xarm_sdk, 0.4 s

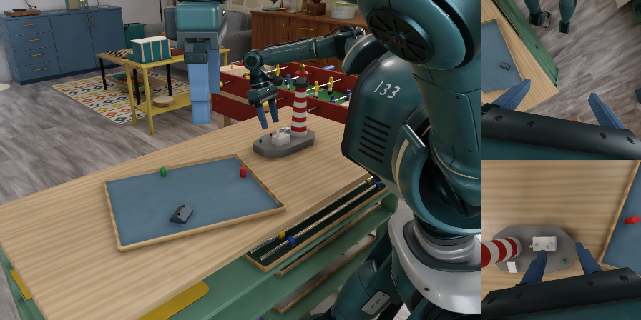R 285 -600 119, -26 16 -95, 55 83 -1, 55. L 383 163 452, 0 0 -100, 0 100 0, 110. Base. Camera 310 679 622, 5 -89 -45, -100 -5 -1
right.set_servo_cartesian([285.2, -600.2, 118.5, -179.4, -17.8, 146.3])
right.set_gripper_position(425)
left.set_servo_cartesian([383.0, 162.9, 452.4, 180.0, 0.1, -180.0])
left.set_gripper_position(850)
base.move(0.0, 0.0, 0.0)

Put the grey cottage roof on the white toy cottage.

right.set_servo_cartesian([333.9, -515.5, 113.9, -179.8, -17.9, 168.9])
left.set_servo_cartesian([383.2, 162.9, 452.2, 180.0, 0.1, -180.0])
base.move(0.2, 0.2, 0.0)
